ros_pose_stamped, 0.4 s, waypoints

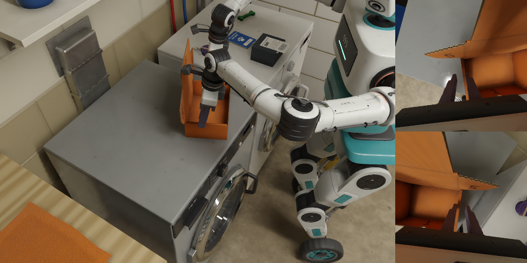R 567 -111 104, 17 0 -98, -3 -100 0, 26. L 574 128 103, 17 -1 -98, -2 -100 0, 26. Base. Camera 513 921 962, 6 -65 -75, -100 -8 -1
right_pose: {position: {x: 0.5671, y: -0.1113, z: 0.1035}, orientation: {x: 0.996, y: -0.013, z: 0.087, w: 0.001}}
right_gripper: {position: 0.0256}
left_pose: {position: {x: 0.5738, y: 0.1275, z: 0.1032}, orientation: {x: 0.996, y: -0.012, z: 0.088, w: 0.002}}
left_gripper: {position: 0.0264}
base: {forward: 0.0000, left: 0.0000, turn_left: 0.000}

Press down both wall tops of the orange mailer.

right_pose: {position: {x: 0.5671, y: -0.1167, z: 0.0748}, orientation: {x: 0.996, y: -0.013, z: 0.086, w: 0.001}}
left_pose: {position: {x: 0.5743, y: 0.1322, z: 0.0747}, orientation: {x: 0.996, y: -0.012, z: 0.087, w: 0.002}}
left_gripper: {position: 0.0234}
